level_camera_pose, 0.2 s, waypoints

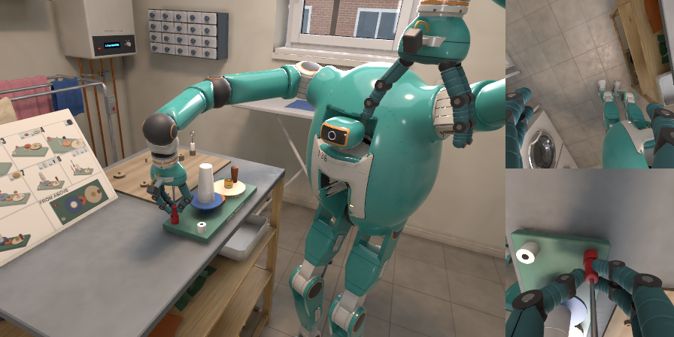R -182 464 736, 4 98 22, -97 -1 23, 6, tips 0 -13 145, 12 11 147, -12 11 147. L 250 135 483, 0 100 0, -65 0 76, 126, tips 0 75 145, 12 -74 147, -12 -74 147. Base. Camera 540, 2 42 91, 100 -5 0
R455616434504598522403499523006t500500500i500500500m500500500 L562534371500600500435500576126t500500500i500500500m500500500 B500500500

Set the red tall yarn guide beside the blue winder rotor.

R455616434504598522403499523012t500497500i500504500m500504500
